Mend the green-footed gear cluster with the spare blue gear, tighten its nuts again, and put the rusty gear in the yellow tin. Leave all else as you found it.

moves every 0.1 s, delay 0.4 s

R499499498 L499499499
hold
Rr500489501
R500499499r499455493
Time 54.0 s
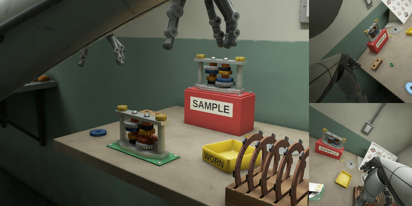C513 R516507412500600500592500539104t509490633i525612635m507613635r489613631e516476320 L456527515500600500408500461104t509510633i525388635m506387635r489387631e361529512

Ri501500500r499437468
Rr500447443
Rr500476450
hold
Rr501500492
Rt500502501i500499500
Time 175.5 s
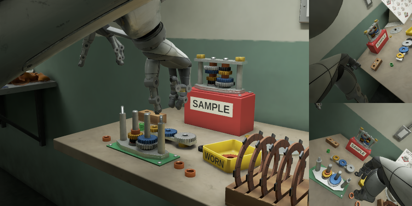C513 R506543423500600501570499572039t514524634i526578635m506579635r489544571e517478321 L456527515500600500408500461104t509510633i525388635m506387635r489387631e361528512

R501522496t500507498i500496499m500496499r500501498
R500510498t500501499i500501500m501500500r500501500
R500503499t500499500i500500501
Ri500501501m500501501r500500501
hold
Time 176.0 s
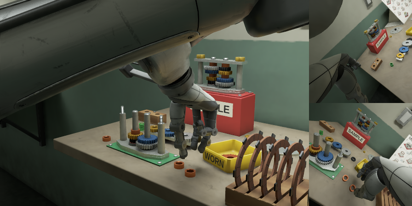C513 R514563413500600500570500572030t515527634i526574635m506574635r489543571e522488314 L456527515500600500408500461104t509510633i525388635m506387635r489387631e361529512

hold
R499500499
R499506498
R498512498
R498513499
R499511499t500501501i500498500m500498500
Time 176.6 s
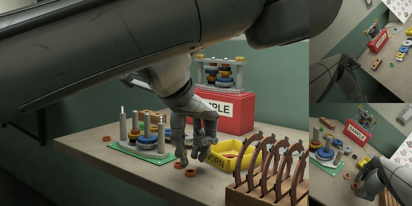C513 R515564413500600500570500571030t515528634i526574636m507573636r489544571e522489314 L456527515500600500408500461104t509510633i525388635m506387635r489387631e361529512

R500506499t501504501i500494500m500494500
R500502498t501505500
Rt500503499i500499499m500499499
Rt501508498i500497499m500497499r500500499
Rt501511497i499495499m500495498r500500497
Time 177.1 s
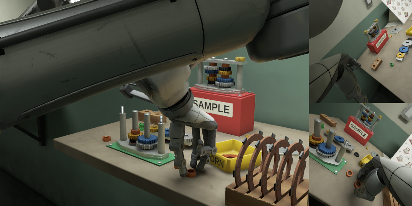C513 R514570413500600500570500572029t515528634i526573636m507573636r489544571e523492315 L456527515500600500408500461104t509510633i525388635m506387635r489387631e361529512

Rt501512497i499494499
R499499499t500509498r500500497
Rt500509498r500500497
Rt500509498m500496499r500500497
Rt500509498i499495499r500500497
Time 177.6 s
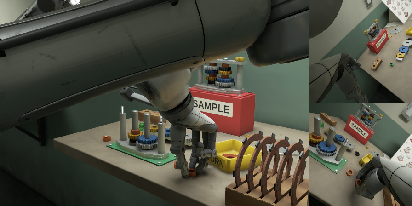C513 R514571412500600500570500571016t516535633i525567635m507567635r489544569e523492315 L456527515500600500408500461104t509510633i525388635m506387635r489387631e361529512

Rt500509497m500495498r500501497
Rt500509497r500501497
R500499499t500509497r500501497
R500495499t500509497
R499489499t500509497r500501498
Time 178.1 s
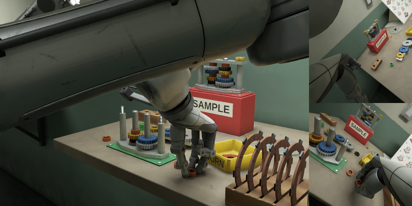C513 R514571412500600500570500571015t516536634i525567635m507566635r489544565e523492315 L456527515500600500408500461104t509510633i525388635m506387635r489387631e361529512

R498479500t500509497i500494498e496487499
R497471502t500509498r500501499
R493462507t500509498
R488457513t500510498i499495499
R483458520t500510497i499496499m500496499
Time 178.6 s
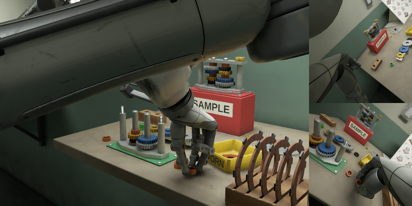C513 R514568413500600500570500571015t516535633i525567635m507566635r489546561e522489315 L456527515500600500408500461104t509510633i525388635m506387635r489387631e361529512

R479462525t500510497
R476468529t500510497i499495498
R474473532t500509497
R472479534t500509497e484486539
R472486534t500509497
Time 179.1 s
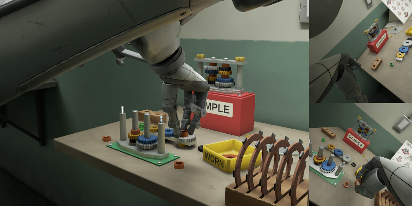C513 R509547420500600500570500571015t516535634i526567635m507566635r489546560e517478322 L456527515500600500408500461104t509510633i525388635m506387635r489387631e361529512

R477494527t500510497
R484501517t500510497
R492503508t500510497
R498503501t500509498
Rt500509498
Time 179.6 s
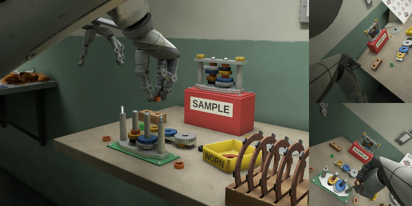C513 R494536439500600499570501572015t516535634i526567635m507566635r489546560e509472341 L456527515500600500408500461104t509510633i525388635m506387635r489387631e361528512

Rt500510497
Rt500510497
Rt500510497
Rt500510497
Rt500510497
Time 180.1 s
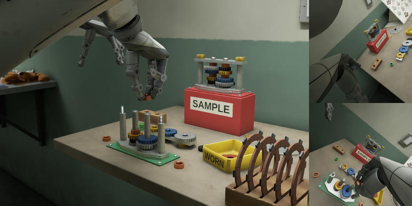C513 R492537442500600500570500571015t516535634i526566635m507566635r489546560e508472344 L456527515500600500408500461104t509510633i525388635m506387635r489387631e361528512

Rt500510497
Rt500510497
R500506499t500510497
R500516499t500510497
R500520499t500510497
R500515498t500510497
R499510498t500510497
R499507499t500510497
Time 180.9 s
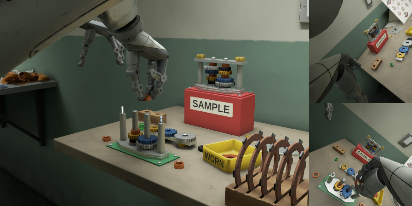C513 R492539442500600500570500571015t516535634i526567635m507566635r489546560e509474345 L456527515500600500408500461104t509510633i525388635m506387635r489387631e361528512

R500504499t500510497
Rt500510497
Rt500510497
Rt500510497m499496498
Rt500510497
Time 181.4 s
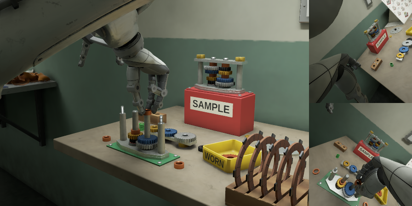C513 R492547442500600500570500572015t516535634i526567635m507566635r489546560e510477346 L456527515500600500408500461104t509510633i525388635m506387635r489387631e361528512

R499504499t501510497
R499513499t501510498
R499520499t500510498
R500524499t500510497
R499522499t500510497
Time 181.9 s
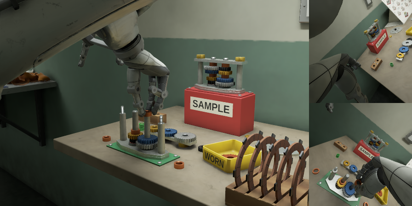C513 R492547442500600500570500571015t516535634i526567635m506566635r489546560e510477346 L456527515500600500408500461104t509510633i525388635m506387635r489387631e361528512

R499516498t500510497
R499509498t500510497
R500503499t500510497
Rt500510497
Rt500510497
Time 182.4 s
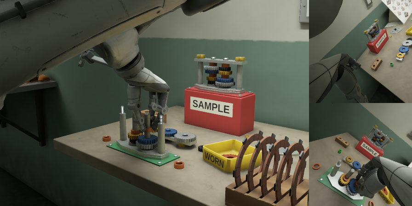C513 R492557442500600500570500572015t516535634i526566635m506566635r489546560e512482348 L456527515500600500408500461104t509510633i525388635m506387635r489387631e361528512

Rt500510497
Rt500505499i499498500m500498500
Rt500500501i500499500m500499500
Rt500499500i500501500m500501500
hold
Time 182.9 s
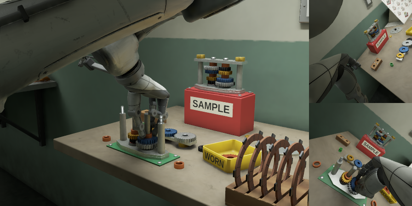C513 R492560442500600500570500572015t516535634i526567635m506566635r489546560e512483349 L456527515500600500408500461104t509510633i525388635m506387635r489387631e361528512

Rt500500499i500501499m500501499
Rt500499500i500501500m500501500
Rt499495500i500505500m500505500r500500501
Rt499494500r500498505
Rt499496500m500504500r500499506
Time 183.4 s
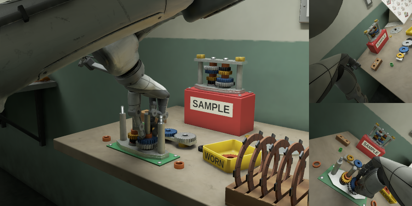C513 R492560442500600500570500571018t516534634i526568635m506567635r489546560e512483349 L456527515500600500408500461104t509510633i525388635m506387635r489387631e361528512

Rm500502500r500499506
R499494499r500499506
R499486499
R499473499r500499503
R500459498
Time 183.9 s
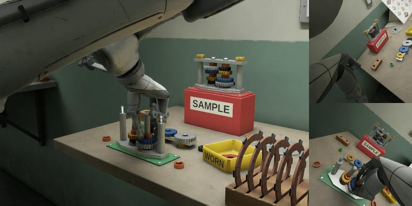C513 R492560442500600500570500572028t515528634i526573635m506572635r489545565e512483349 L456527515500600500408500461104t509510633i525388635m506387635r489387631e361528512

R501457504t499497500i500504501m500504501
R502468515t499493500i500507501m500507501
R503483528i500507500m500507500
R505495539
R505506544
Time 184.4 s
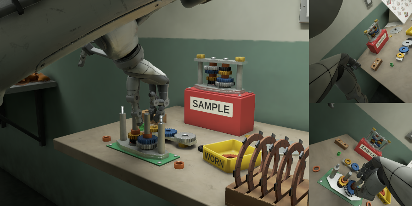C513 R492549442500600500570500571029t515528634i526573635m506573635r489544571e510478346 L456527515500600500408500461104t509510633i525388635m506387635r489387631e361528512

R505516543
R505525538
R504533530
R502534520
R501529510
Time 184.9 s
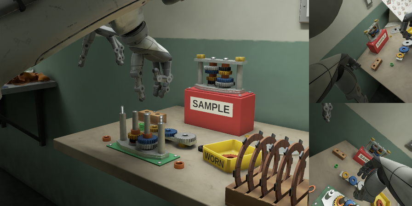C513 R495542461499600499570501572043t514521634i526581635m506581635r489543571e503481362 L456527515500600500408500461104t509510633i525388635m506387635r489387631e361528512

R500519502
R500509499
R499503499
R499501499
hold
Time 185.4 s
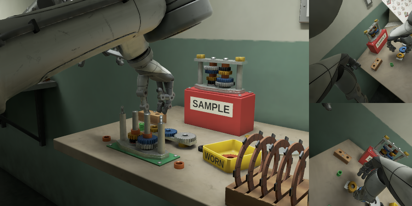C513 R497558474499600499570501571043t514521634i526581635m506581635r489543571e501492371 L456527515500600500408500461104t509510633i525388635m506387635r489387631e361528512

hold
hold
R499506498
R498512499
R499514499
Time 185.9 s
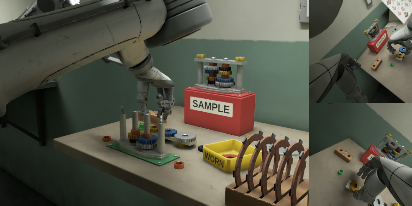C513 R496560474500600500570500571043t514521634i526581635m506581635r489543571e501492372 L456527515500600500408500461104t509510633i525388635m506387635r489387631e361528512

R500513498t501503500i500499500m500499500
R499508498t501506500i500495500m500495500
R499502499
Ri500495500m500495500
Rt500503500i499499500m500499500
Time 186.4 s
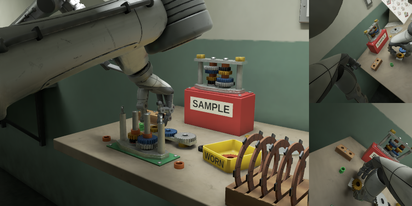C513 R496566474500600500570500572043t514522634i526581635m506581635r489543571e501495372 L456527515500600500408500461104t509510633i525388635m506387635r489387631e361528512

Rt501509498i499497499m500497499r500500499
Rt501515496i499494499m500494498r500500497
Rt501516495i499492498m500492497
Rt501515496i499491498m500491497r500500497
Rt501514496r500500497
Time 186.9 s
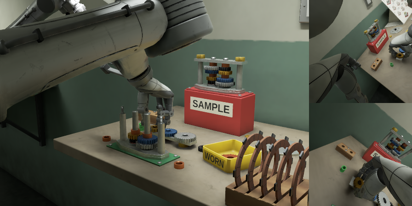C513 R496566474500600500570500571031t515528634i525575635m506576635r489543571e501495373 L456527515500600500408500461104t509510633i525388635m506387635r489387631e361528512

Rt500514496r500500497
Rt500514496r500501497
Rt500514497r500501497
R500494498t500515497r500501497
R499488498t500515496r500501497
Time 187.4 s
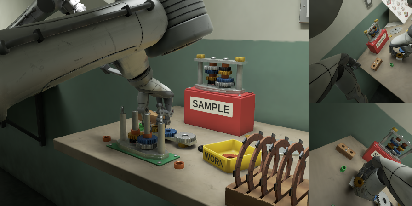C513 R496566474500600500570500571029t515530633i525574635m506575635r489544566e501495373 L456527515500600500408500461104t509510633i525388635m506387635r489387631e361528512

R499478495t500515496
R498470490t500515496r500501498
R497464480t500515496r500501499
R496461470t500515496
R494463461t500515496r500501500
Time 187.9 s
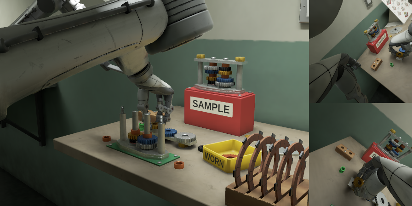C513 R496563473500600500570500572029t515529634i525574635m506574635r489545561e501494372 L456527515500600500408500461104t509510633i525388635m506387635r489387631e361528512

R494469456t500515496
R494480453t500515496
R493490454t500515496e509484466
R495503466t500515496
R497512480t500515496m500493498
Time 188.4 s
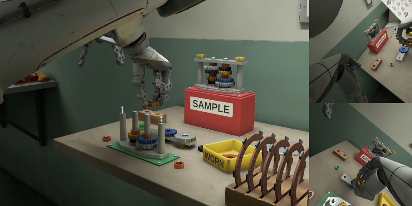C513 R494543457500600501570499571029t515530634i525574635m506574635r489547560e506479356 L456527515500600500408500461104t509510633i525388635m506387635r489387631e361528512

R498511492t500515496
R499504497t500515496
Rt500515496
Rt500515496
Rt500515496i499493499
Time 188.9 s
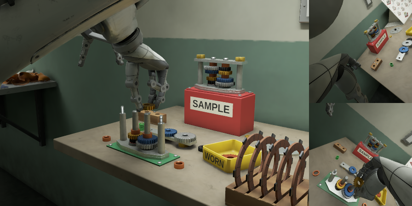C513 R492545442500600501570500572029t515530634i525574635m506574635r489547560e509475345 L456527515500600500408500461104t509510633i525388635m506387635r489387631e361528512

Rt499515496
Rt499515496
R500500498t499515496
Rt499515496
R500499499t499515496
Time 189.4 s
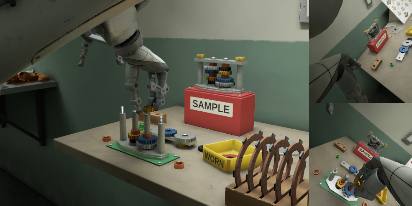C513 R492545442500600500570500571029t515530634i525574635m506575635r489547560e509475345 L456527515500600500408500461104t509510633i525388635m506387635r489387631e361528512

Rt499515496
Rt499515496
R499501498t499515496
R499505499t499515496
R499509499t499515496
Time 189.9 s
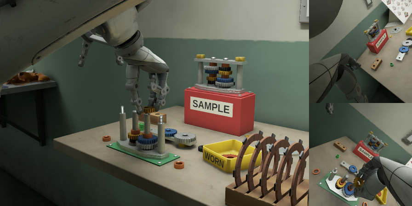C513 R492545442500600500570500571029t515530634i525574635m506575635r489547560e509475345 L456527515500600500408500461104t509510633i525388635m506387635r489387631e361528512

R499510499t499515496
R499514499t499515496
R499520499t499515496
R499520499t499515496
R500516498t499515496
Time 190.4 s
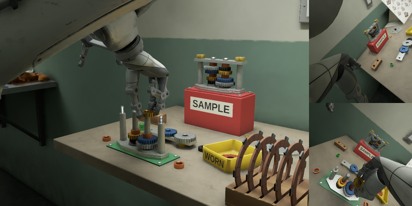C513 R492549442500600500570500571029t515530634i525574635m506575635r489547560e510477346 L456527515500600500408500461104t509510633i525388635m506387635r489387631e361528512

R500509498t499515496
Rt499515496
Rt498515496
Rt498515496
Rt498515496
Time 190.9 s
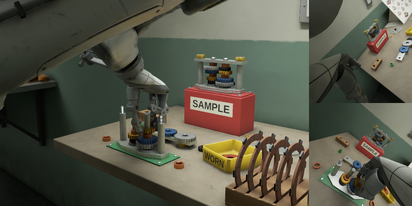C513 R492558442500600500570500572029t515530634i525574635m506575635r489547560e511481348 L456527515500600500408500461104t509510633i525388635m506387635r489387631e361528512

Rt499508498i500496499m500496499
Rt500501500i500500501m500499500
Rt500499500i500501500m500501500
hold
Rt500499500i500501500m500501500
Ri500501500m500501500
Rt499495500i500505500m500505500
Rt499493500i500505500m500506500r500498505
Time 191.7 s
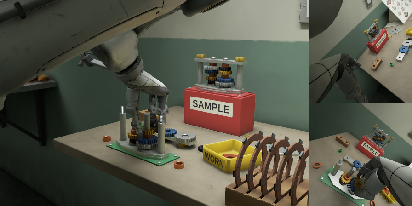C513 R492558442500600500570500571032t515528634i526575636m506576635r489547560e511481348 L456527515500600500408500461104t509510633i525388635m506387635r489387631e361528512

Rm500504500
Rt500497500i500501500m500501500r500499506
R499495499m500499500r500499506
R499488499r500499505
R500476499r500499504
R500463499
R507461499t501504500i500495500m500497500
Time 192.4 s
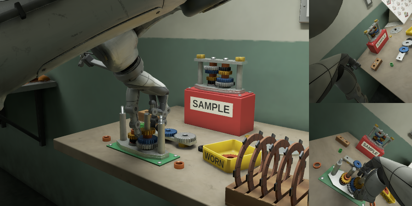C513 R492558442500600500570500572044t514521634i526581636m506582635r489545566e511481348 L456527515500600500408500461104t509510633i525388635m506387635r489387631e361528512

R519470501t500503500i500498500m500499500
R534483504t501508499i500495499m500497499r500500499
R546497506t500502500i500499500m500498500r500499500
R550509506t500503500i500497500r500499500
R548520505t500508498i499495499m500496499r500500498
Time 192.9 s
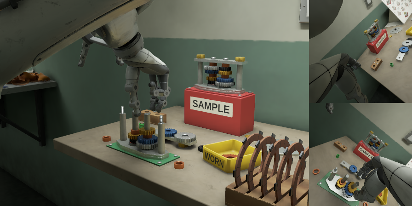C513 R494543442500600500570500572040t514522634i526578636m506579635r489544571e510475344 L456527515500600500408500461104t509510633i525388635m506387635r489387631e361528512

R541531504t500499500i500500499m501500500r500501500
R532540503i500502500m500500501
R521541502m500501501r500500502
R509535501
R502523500
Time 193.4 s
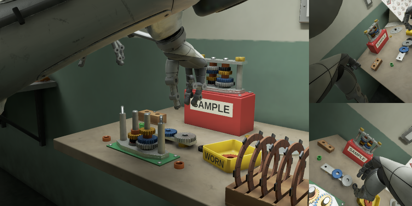C513 R518546445499600500570501572028t515530633i525573635m506576634r489543570e516486341 L456527515500600500408500461104t509510633i525388635m506387635r489387631e361528512

R500510499
R499504498
hold
hold
hold
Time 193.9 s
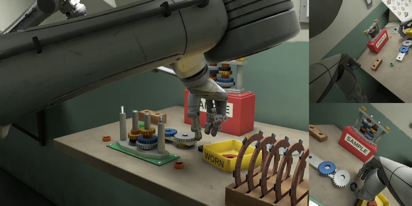C513 R527564447500600500570500571035t514525634i525576635m507577635r489543572e519495343 L456527515500600500408500461104t509510633i525388635m506387635r489387631e361529512

R499505499
R499511498
R499514498
R499512499t500502500i500499500m500498500
R499507499t501505500i500495500m500495500
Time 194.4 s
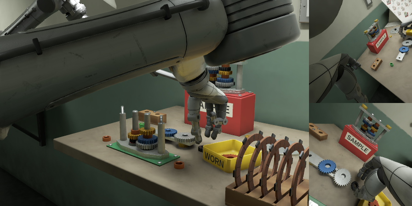C513 R526565447500600500570500571035t514525634i525576635m507576635r489543572e519496343 L456527515500600500408500461104t509510633i525388635m506387635r489387631e361528512

Rm500495500
Rt501504500i500495500m500495500
Ri500499500m500498500r500500499
Rt500507498i500497499m500497498r500500497
Rt501511497i499496499m500495498
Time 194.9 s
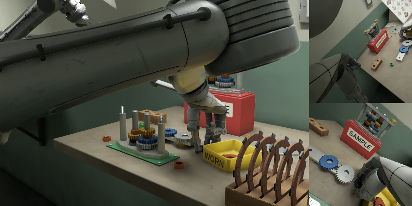C513 R526571446500600500570500572031t515527634i525575635m507574635r489543572e519499343 L456527515500600500408500461104t509510633i525388635m506387635r489387631e361528512

Rt500507499i500498500m500497499r500500497
Rt500505499i500498499m500496499r500500497
Rt500505499i500497499r500500497
Rt500507498i499496499m500495498r500500497
Rt500507499m500495499r500501497
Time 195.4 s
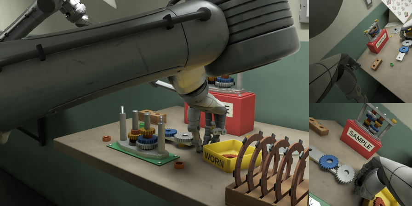C513 R526571446500600500570500571022t516533633i525570635m507571635r489543569e519499343 L456527515500600500408500461104t509510633i525388635m506387635r489387631e361528512

Rt500508499r500501497
Rt500508498r500501497
R500495499t500508497m500495498r500501497
R499489499t500508497
R498480498t500509498i500496499r500501499e497488500
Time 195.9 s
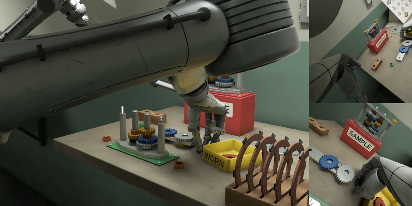C513 R526571446500600500570500571022t516532634i525570635m507570635r489544564e519499343 L456527515500600500408500461104t509510633i525388635m506387635r489387631e361528512

R495473498t500509498r500501499
R488465497t500509498
R480460496t500509498
R472462495t500510497i499496499
R466466495t500510497
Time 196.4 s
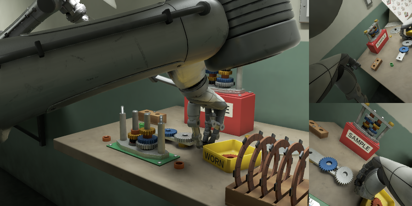C513 R526565446500600500570500571021t516532634i525569635m507570635r489546561e518494343 L456527515500600500408500461104t509510633i525388635m506387635r489387631e361528512

R462471494t500510497m500494498
R459477493t500510498
R457485493t500510498
R459494494t500510498
R470504495t500510497
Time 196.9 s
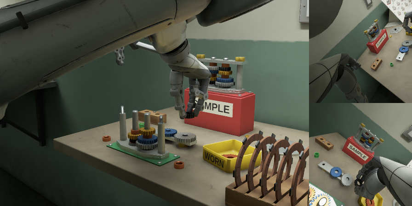C513 R512546445500600500570500571021t516533634i525569635m507570635r489546560e514481342 L456527515500600500408500461104t509510633i525388635m506387635r489387631e361528512

R483510497t500510497
R494508498t500510497
Rt500510497
R499499498t500510498
Rt500510498
